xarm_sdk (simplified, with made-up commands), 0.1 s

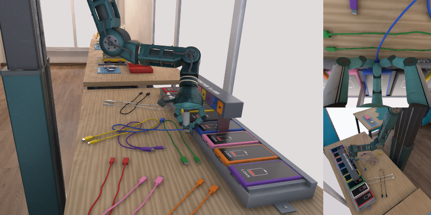R 396 -232 39, 15 -1 -99, 55 83 7, 6, tips 0 -15 137, 14 8 137, 3 -1 129. Base. Camera 61 -925 412, 29 89 -36, 95 -30 4
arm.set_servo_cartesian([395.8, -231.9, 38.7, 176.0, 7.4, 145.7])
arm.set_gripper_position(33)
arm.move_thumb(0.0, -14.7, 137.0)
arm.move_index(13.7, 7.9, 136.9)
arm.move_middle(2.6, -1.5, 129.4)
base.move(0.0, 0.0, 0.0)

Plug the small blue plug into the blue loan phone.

arm.set_servo_cartesian([403.8, -232.8, 39.7, 176.1, 7.4, 145.7])
arm.set_gripper_position(0)
arm.move_thumb(0.0, -6.5, 131.0)
arm.move_index(1.8, 2.0, 128.7)
arm.move_middle(2.0, -0.9, 130.6)
base.move(0.1, 0.0, 0.0)
